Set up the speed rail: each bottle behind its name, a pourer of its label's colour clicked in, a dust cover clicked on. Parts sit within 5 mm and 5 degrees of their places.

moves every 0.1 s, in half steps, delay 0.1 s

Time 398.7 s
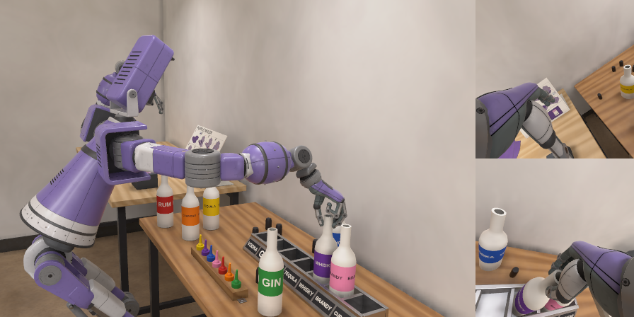C513 R572619557500600500600500493019t515528624i524562625m506562625r490543556e480570524 L399561751500600500411500455096t515512623i523394624m506394625r490460566e342576731

R500500500
hold
R500502500t501515496i499492498m500492497
R500500500t500505499i500497499m500497499
Rt500499500i500501500m500501500
Rt500499500i500502500
Rt500499500i500502500m500502500
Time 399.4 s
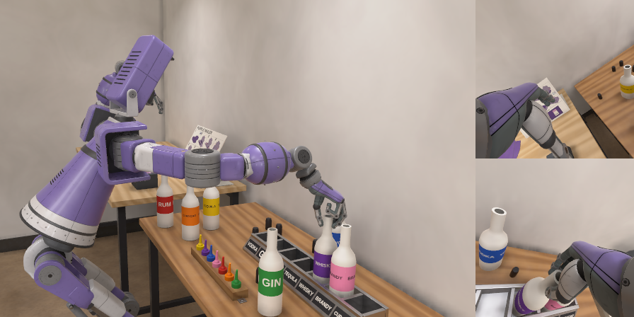C513 R572619557500600500600500493022t515526624i524563626m506563626r490543556e480570524 L399561751500600500411500455096t515512623i523394624m506394625r490460566e342576731

Rt500498500i500502500m500503500
R500498500t500495500i500507500m500507500r500499501
R500488500t500489500i500512500m500512500r500498505
R500476500t500488500i500514500m500514500r500497507
R500466500t500493500r500498506
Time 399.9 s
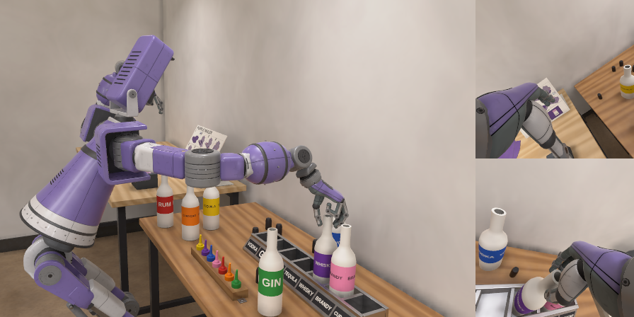C513 R572618557500600500600500493035t515520624i524571626m506571626r490542558e480570524 L399561751500600500411500455096t515512623i523394624m506394625r490460566e342576731

R500460503500498500500r500499505
R499464514500494500500
R498472529500488500500
R497480549500482500500e511484512
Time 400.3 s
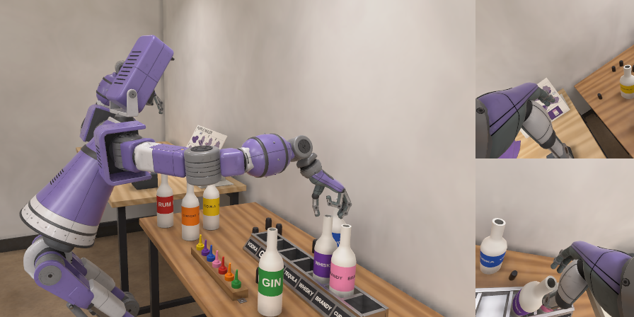C513 R572611558500600500600500495052t515513624i524580626m506581626r490540565e481568525 L399561751500600500411500455096t515512623i523394624m506394625r490460566e342576731

R497484564500476500500e514484518
R497486582500470500500e520490526
R495486596500464500500e524496534
R495484603500460500500
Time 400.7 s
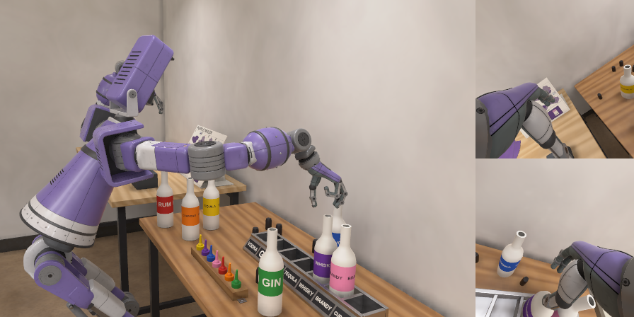C513 R571607574500600500599500515052t515513624i524580626m506581626r490540565e485566530 L399561751500600500411500455096t515512623i523394624m506394625r490460566e342576731

R495484603502462501500
R496486589502466501500
R497488574500472500500
R498492557500478500500
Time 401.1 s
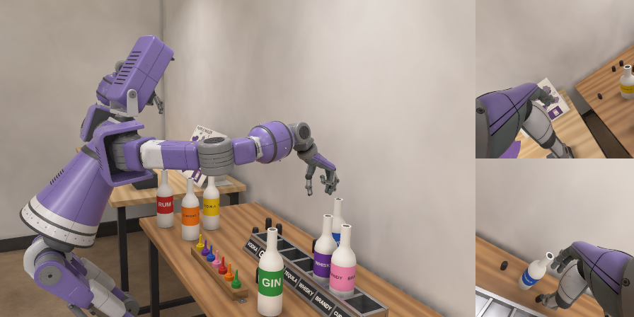C513 R570603594500600500592500540052t515513624i524580626m506581626r490540565e490565539 L399561751500600500411500455096t515512623i523394624m506394625r490460566e342576731

R497494539500486500500
R498496519501492498500
R499498507
hold
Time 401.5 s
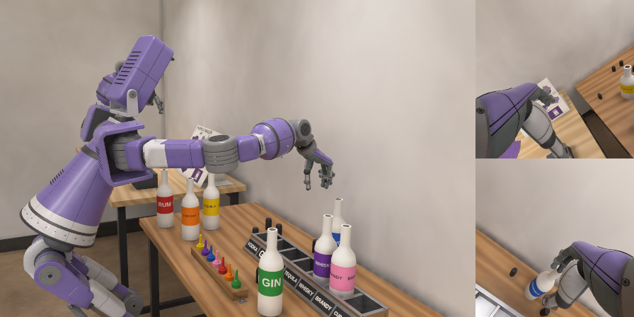C513 R570602601500600500587500549052t515513624i524580626m506581626r490540565e491565542 L399561751500600500411500455096t515512623i523394624m506394625r490460566e342576731

hold
B500498500
B501492499
B502483498
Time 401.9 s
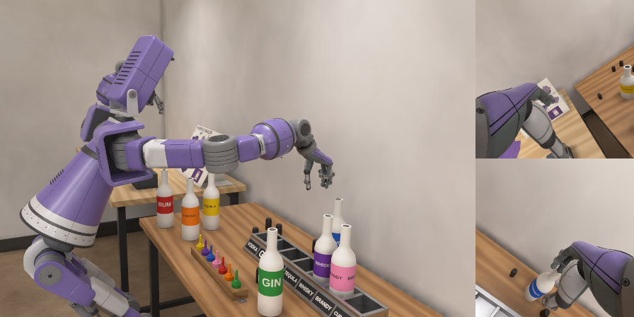C513 R570602600501600500587500549052t515513624i524580626m506581626r490540565e492565541 L400561750500600500411500455096t515512623i523394624m506394625r490460566e343576730

B502475497
B502470497
B502469496
B502472496
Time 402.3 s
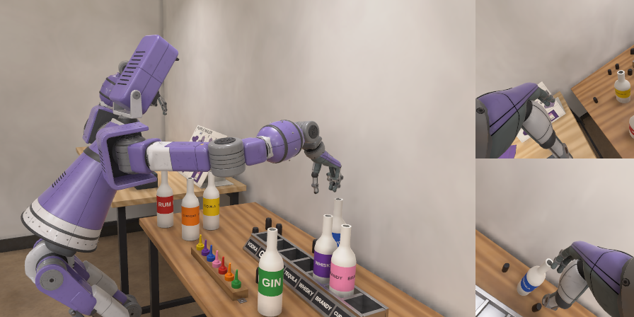C513 R576602590500600500588500548052t515513624i524580626m506581626r490540565e496565533 L406561741500600500410500456096t515512623i523394624m506394625r490460566e348576723

B502478497
B502485499
hold
hold
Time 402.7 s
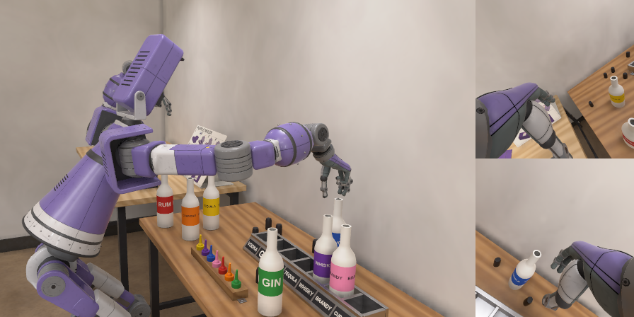C513 R580603581500600500588500547052t515513624i524580626m506581626r490540565e501565523 L412561733500600500410500457096t515512623i523394624m506394625r490460566e354576714

hold
hold
hold
hold
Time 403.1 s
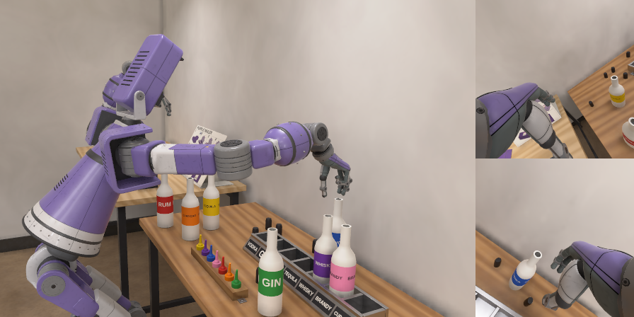C513 R580602582500600500588500547052t515513624i524580626m506581626r490540565e500565524 L411561734500600500410500457096t515512623i523394624m506394625r490460566e354576715

hold
hold
R504502508500504500500t500498500i500502500m501502500
R508504519500508500500
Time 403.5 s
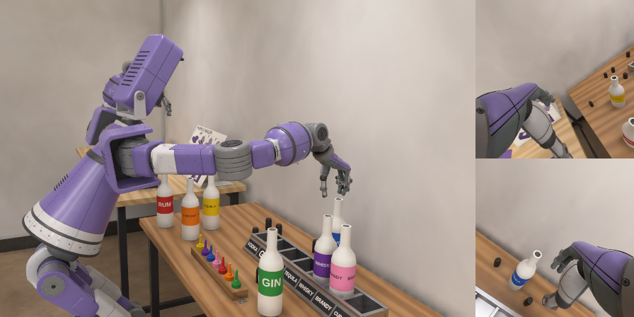C513 R580602582500600500588500547052t515513624i524580626m506581626r490540565e500565524 L412561734500600500410500457096t515512623i523394624m506394625r490460566e354576715

R516508532500512500500
R518510542500516500500
R524512554500522500500
R528512559500526500500
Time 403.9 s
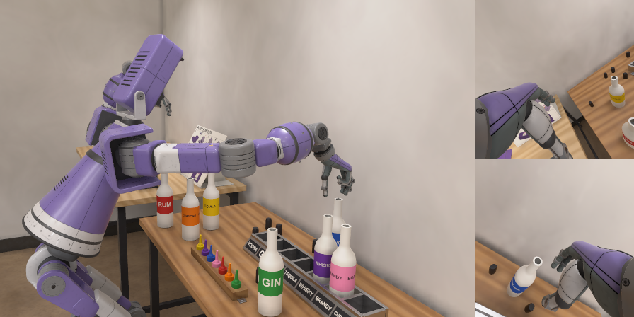C513 R583604589500600500593500538056t515511624i524582626m507583626r490540565e503564530 L412561734500600500410500457096t515512623i523394624m506394625r490460566e354576715

R526512555498524499500
R521512549498520499500
R518508536501514498500
R512506524501510498500
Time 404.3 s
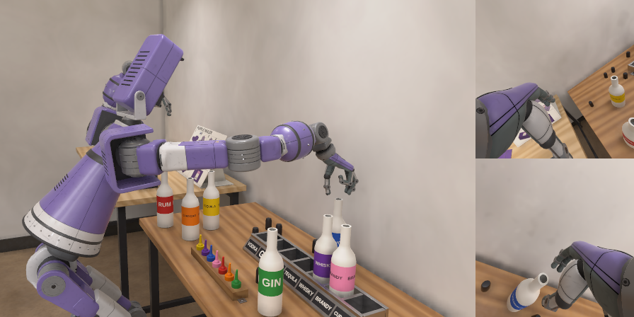C513 R588607600500600499597500522056t515511624i524582626m507583626r490540565e507564544 L412561734500600500410500457096t515512623i523394624m506394625r490460566e354576715

R506504512
R502502504
hold
hold
R502516501t500506500i500495500m500494500
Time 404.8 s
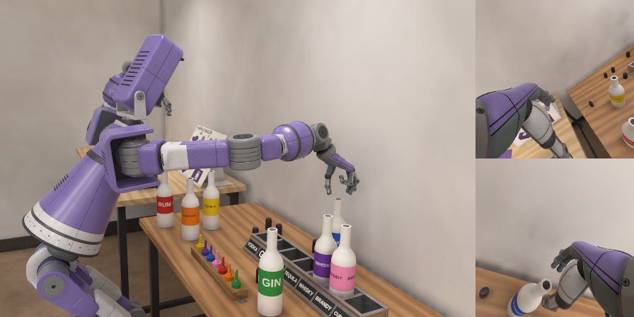C513 R590607602501600500598500519056t515511624i524582626m507583626r490540565e508564549 L412561734500600500410500457096t515512623i523394624m506394625r490460566e354576715

R502534501
R500550500i500495500m500494500
R501552498t500504500i500494500m500494500
R500546500t500504500i500494500m500494500
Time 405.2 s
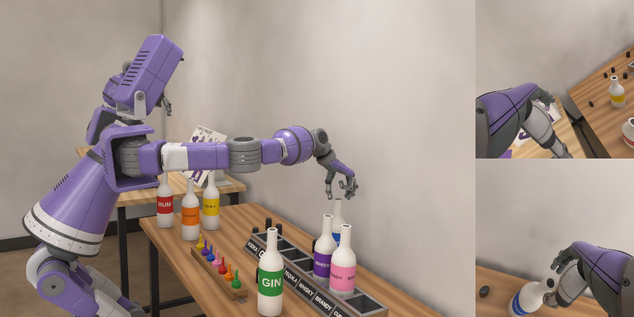C513 R590615602501600500598500519044t515517624i524577626m507576626r490540565e508568548 L412561734500600500410500457096t515512623i523394624m506394625r490460566e354576715

R499530502t500504500i500494500m500494500
R499516502t500504500i500494500m500494500
Rt500504500i500494500m500494500
Rt500505500i500494500m500494500
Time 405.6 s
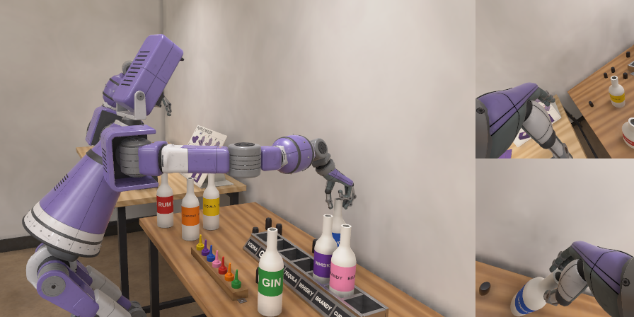C513 R590620602501600500598500519033t515521625i524570626m507569626r490540565e508570548 L412561734500600500410500457096t515512623i523394624m506394625r490460566e354576715

Rt500505500i500494500m500494500
Rt500505500i500494500m500494500
Rt500505500i500494500m500499500
Rt500505499i499497499m499497498
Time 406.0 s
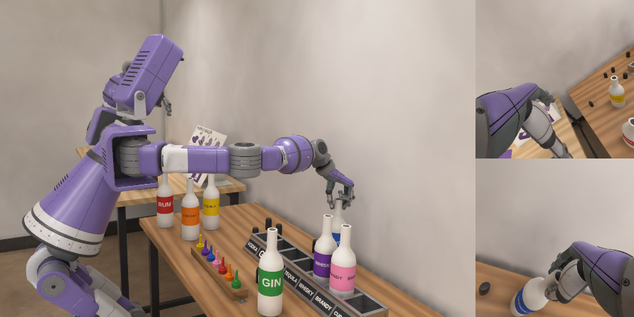C513 R590620602501600500598499519022t515525625i524563626m507563626r490540565e508570548 L412561734500600500410500457096t515512623i523394624m506394625r490460566e354576715

Rt501513497i498495498m499493497r500501498
Rt502519494i498492496m499490495r500500497
Rt501515496i499493498m500492497r500500497
Rt501514496i499493498m500493497r500500497
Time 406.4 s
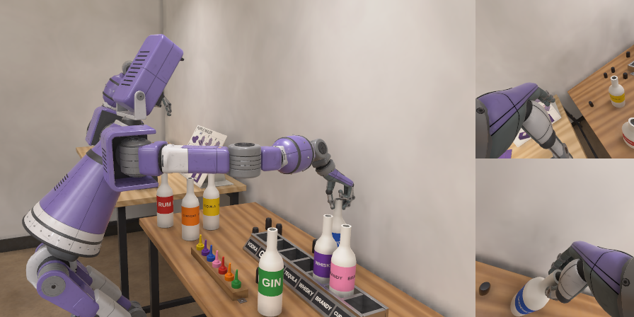C513 R590620602501600500598499519019t515528624i524562625m506562625r490540563e508570548 L412561734500600500410500457096t515512623i523394624m506394625r490460566e354576715

Rr500500497
R500498500i498492497
R500490500t501515496m500492497r500501497
R500480500
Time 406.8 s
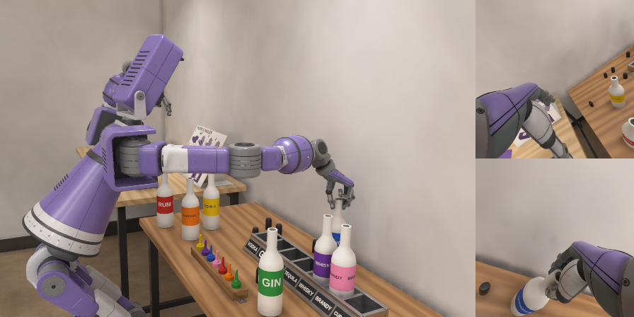C513 R590620602500600500598500519020t515527624i524562625m506562625r490540560e508570548 L412561734500600500410500457096t515512623i523394624m506394625r490460566e354576715

R500468500t501517495i499491497r500501497
R499464502t501519494m500491496r500501498
R490462507500498500500t501520494i499490497m499490496
R478464516500494500500r500501499
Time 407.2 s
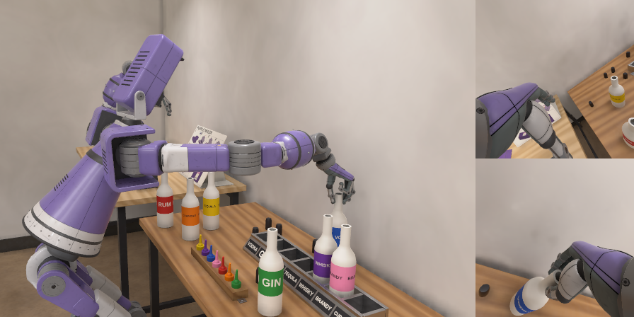C513 R590615602501600500598499519019t515528624i524562625m507562626r490542557e508568548 L412561734500600500410500457096t515512623i523394624m506394625r490460566e354576715

R462466526500490500500
R449470534500486500500
R433468542500482500500
R422466549500480500500
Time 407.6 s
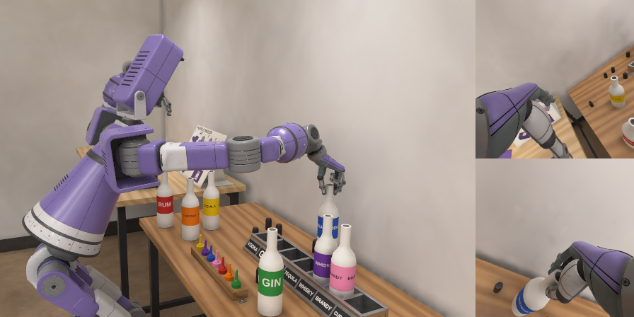C513 R581608608501600500596499527019t515528624i524562625m505562626r490543556e507565545 L412561734500600500410500457096t515512623i523394624m506394625r490460566e354576715

R413468551499478502500
R413474551500478503500e497478488
R409480549500478503500
R409488546499478502500
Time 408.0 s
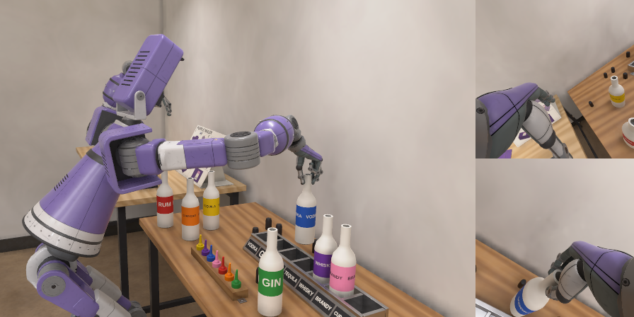C513 R563603619501600500591499542019t515528624i524562625m505562626r490543556e506562542 L412561734500600500410500457096t515512623i523394624m506394625r490460566e354576715

R406492547500476500500
R408492548502474501500
R420494542500476503500
R435496536500480503500
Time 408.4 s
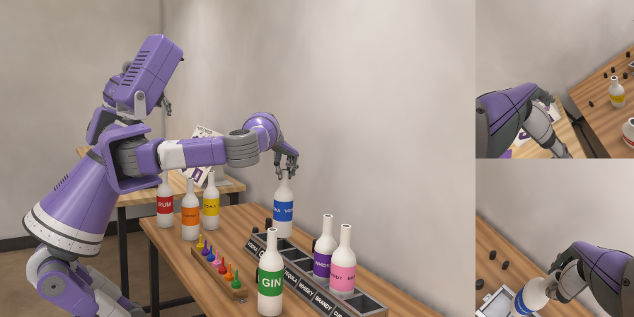C513 R544601629501600500582499558019t515528624i524562625m505562626r490543556e506560541 L412561734500600500410500457096t515512623i523394624m506394625r490460566e354576715

R452498526500486500500
R465498519500490500500
R480498510
hold
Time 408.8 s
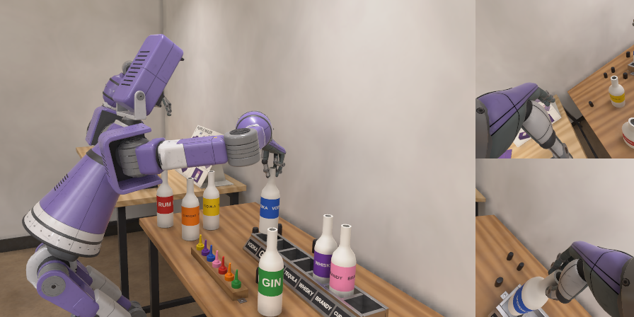C513 R534601634501600500576500565019t515528624i524562625m505562626r490543556e506560543 L412561734500600500410500457096t515512623i523394624m506394625r490460566e354576715

hold
hold
R502506501
R502516501
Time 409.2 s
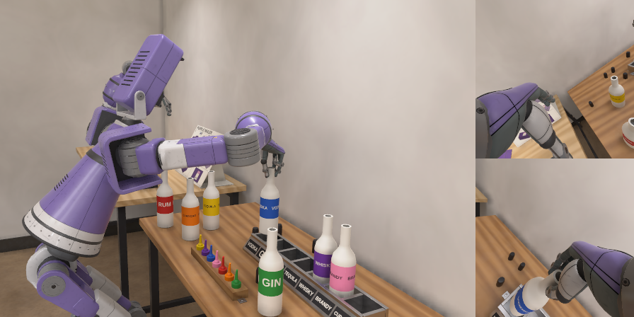C513 R534602634500600500576500565019t515528624i524562625m505562626r490543556e506560543 L412561734500600500410500457096t515512623i523394624m506394625r490460566e354576715

R500522503
R499524502
R499522502
R500518500
